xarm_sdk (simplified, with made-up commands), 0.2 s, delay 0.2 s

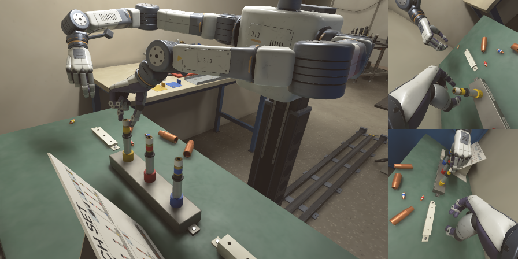R 584 -350 171, -1 0 -100, 34 94 0, 30, tips 15 24 124, 24 69 125, 6 69 125, -10 40 66, -21 39 59. L 578 -104 169, 27 2 -96, -18 98 -3, 17, tips 15 -25 124, 15 -69 126, 7 -45 70, -10 -40 62, -22 -40 56. Base. Camera 879 488 502, -60 -64 -48, -75 66 7
right.set_servo_cartesian([583.7, -349.5, 171.5, -179.9, -0.3, 160.0])
right.set_gripper_position(264)
right.move_thumb(15.0, 24.5, 124.0)
right.move_index(24.0, 69.5, 124.7)
right.move_middle(6.0, 69.0, 125.0)
right.move_ring(-10.2, 40.2, 66.0)
right.move_little(-21.4, 38.8, 59.3)
left.set_servo_cartesian([578.2, -104.4, 169.4, -178.2, 15.4, -169.2])
left.set_gripper_position(152)
left.move_thumb(15.4, -24.7, 124.1)
left.move_index(15.4, -69.2, 125.8)
left.move_middle(6.7, -44.5, 70.1)
left.move_ring(-10.0, -39.9, 61.7)
left.move_little(-22.0, -40.2, 55.9)
base.move(0.0, 0.0, 0.0)

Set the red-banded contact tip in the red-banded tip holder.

right.set_gripper_position(266)
right.move_thumb(14.4, 24.6, 124.0)
right.move_index(24.0, 69.3, 124.7)
right.move_middle(6.4, 69.0, 124.7)
right.move_ring(-10.2, 40.2, 66.2)
right.move_little(-20.6, 39.0, 58.6)
left.set_servo_cartesian([578.2, -104.4, 174.9, -178.2, 15.4, -169.2])
left.set_gripper_position(151)
left.move_thumb(16.2, -25.2, 124.3)
left.move_index(15.3, -69.0, 125.7)
left.move_middle(5.7, -44.5, 72.8)
left.move_ring(-9.9, -39.9, 64.8)
left.move_little(-21.1, -39.2, 58.8)
base.move(-0.1, 0.0, 0.0)
